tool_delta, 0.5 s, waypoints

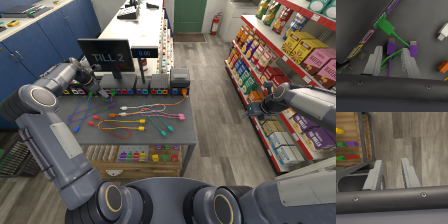R 382 495 367, 0 94 34, 100 0 1, 31. L -385 554 579, 28 94 20, 60 0 -80, 32. Base. Head 0 52. Camera 1505, 0 79 62, 100 0 0

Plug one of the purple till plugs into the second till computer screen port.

L495500554500500500493 E500499
